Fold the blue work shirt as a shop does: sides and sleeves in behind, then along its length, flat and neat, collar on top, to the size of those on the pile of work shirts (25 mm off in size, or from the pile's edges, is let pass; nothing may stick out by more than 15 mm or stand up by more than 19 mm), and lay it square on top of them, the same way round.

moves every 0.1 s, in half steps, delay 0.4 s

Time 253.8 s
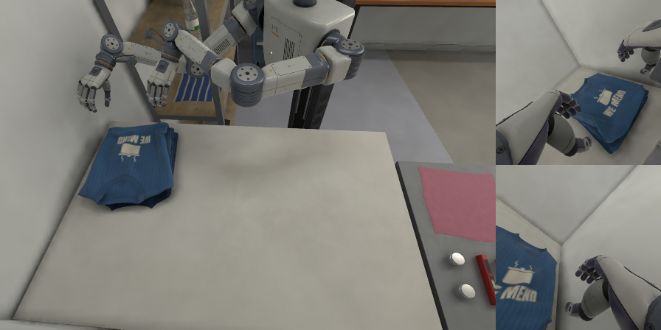C558 R357666416478587456478452415053t515513625i521581625m504581625r488581622l472583609e439670483 L415659419481598489537518591052t515487624i521420625m504419625r487419622l472417609e496625393

hold
hold
hold
R498504498t500503499i500498500r500498500l500497500 L497506505498502502500t500497500i500501500r500503500l500502500
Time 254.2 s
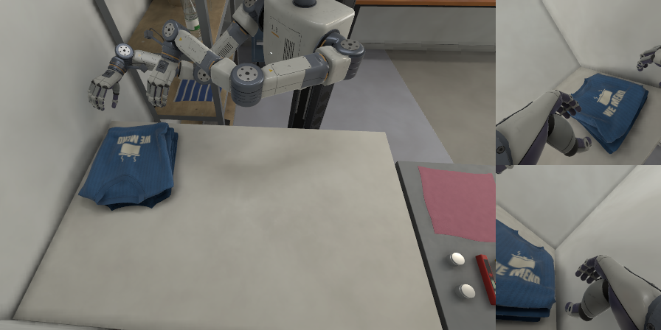C558 R356675427472578444481439423053t515513625i521581625m504581625r488581622l472583609e445680484 L415659419481598489537518591052t515487624i521420625m504419625r487419622l472417609e496625393

R498508498t501512499i500494500m500497500e500504512 L494514509497504504500t501489499i500505500m500503500e499494504
R499512496t500505499i500497500m500499500r500498500e501508516 L491522513494504507500t500495500i500502500m500501500e499488506
R501516496498500502500t501513498i500492499m500495499e501510516 L489528514492504509500t500488498i500507499m500504499e496498509
R502522492t500495501i500501501m500499501e503510517 L486538520490508510500t499505500i500499500m500501500
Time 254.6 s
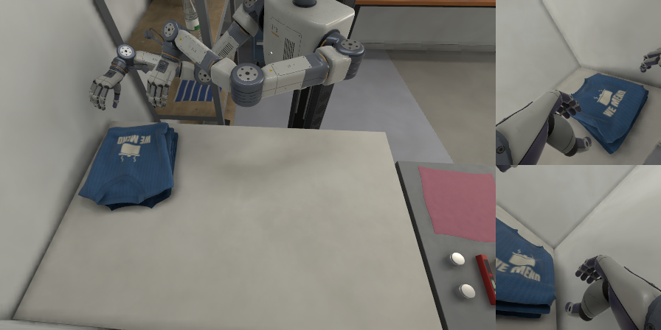C558 R355677428472578444481439423052t515514624i521580625m504581625r488580622l472582609e446680484 L415659419481597488537518591052t515486624i521420625m504419625r487420622l472418609e496625393

R500526492498500500500m500500501e500510520 L483550521489510514500e495536513
R500532490498498500500e499510524 L483560521486510518500e495552513
R500536488i500501500e500508520 L484568519482512517500i500499500e499568514
R498538487496498501500e502506511 L489572514480510518500e503578513
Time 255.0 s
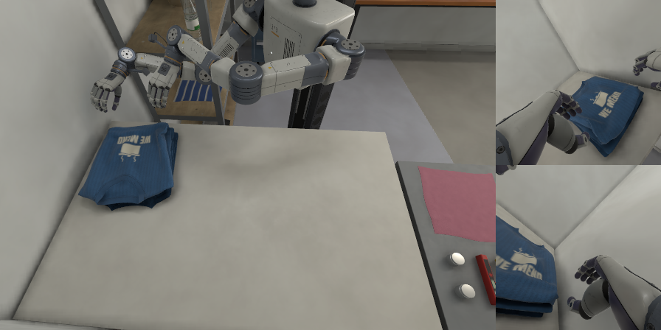C558 R356679427472578444482438424036t516524623i521574624m504577624r488578622l472580609e446682487 L413664422476596485539524589037t515476623i521425625m504422625r487422622l472419609e495624394

R500536488e504504499 L494572507480508518500e510582512
R500534488e505504497 L498566502480506516500e511574515
R500528490498498500500e501502504 L498562502481502514500e511566518
R499524494e498502510 L498550502485502513500e511556518
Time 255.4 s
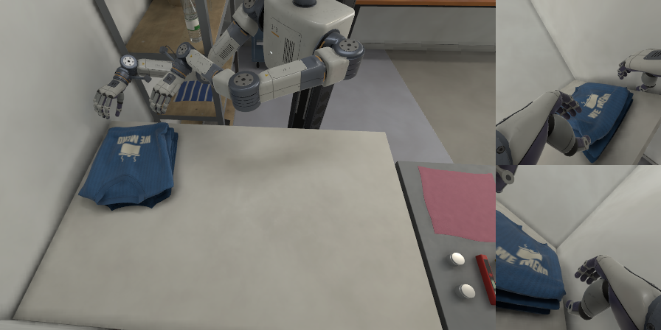C558 R355686424472577442483437424046t515516625i521577626m504578626r488578622l472580609e446684491 L409677426463590476542539582047t515484624i521422625m504422625r487422622l472419609e495635397

R499518496498500502500e500502510 L500540500488502510500e514548513
R501514496 L500528498491500506500e512536511
R501508496 L502520498493500505500e509526508
R500504498
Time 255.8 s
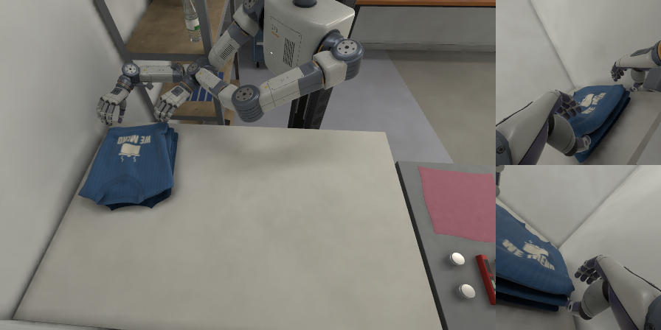C558 R355694422473576440483435426046t515516625i521577626m504578626r488578622l472580609e446684492 L408692426451580465539556573047t515484624i521422625m504422625r487422622l472419609e497654402

L500504498
R500500500
L500500500
L500500500
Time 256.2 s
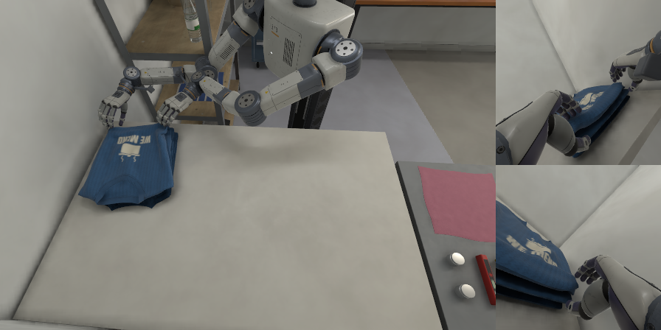C558 R355696421472575440484435426046t515516625i521577626m504578626r488578622l472580609e446685493 L408696426448576461537562569047t515484624i521422625m504422625r487422622l472419609e499659403

R501500496 L498500498
R500502492500498500500 L495502493e506512499
R499502485 L495502487e509516496
R500502482 L494504480e507514493
R500504478 L491502476e510516490
R499502473 L491502472e512518490
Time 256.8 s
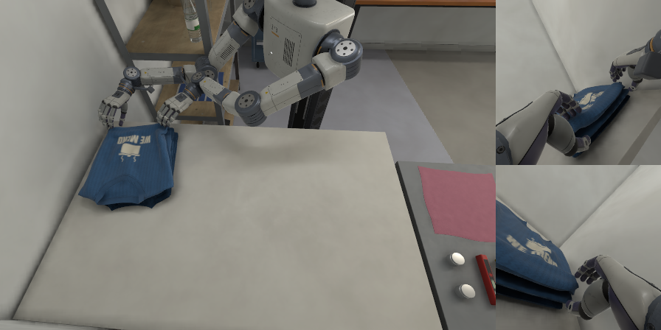C558 R355696421472575440484435426046t515516625i521577626m504578626r488578622l472580609e446685493 L408696426448576461537562569047t515484624i521422625m504422625r487422622l472419609e499659403

R500500469 L492500470e511510486
R500500469 L492500468
R500502471 L492502470
R499502475 L493502474
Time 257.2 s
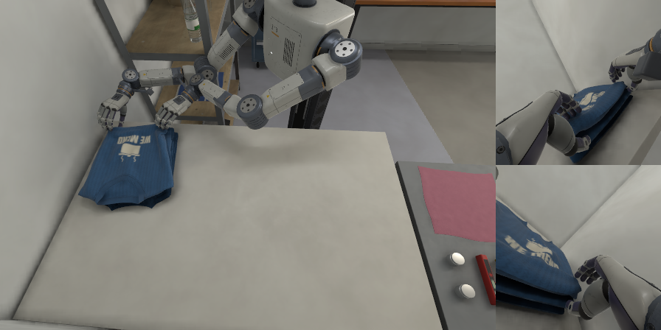C558 R355696417473575440484435426046t515516625i521577626m504578626r488578622l472580609e445683491 L406697422448576461537562570047t515484624i521422625m504422625r487422622l472419609e501663402

R501502484 L496504481t499499500
R500502490 L498502489t499500501
R499502494t502500500
hold
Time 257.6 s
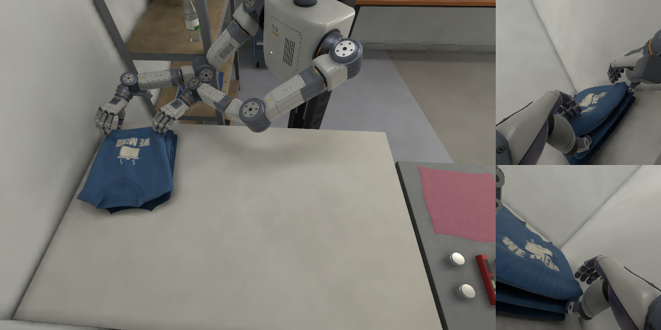C558 R355696411473575440484435426047t514516625i521577626m504578626r488578622l472580609e444680487 L404696416448576461537561570047t515484624i521422625m504422625r487422622l472419609e503664399

Rt502501499 Lt499502500
hold
Rt503501500
hold
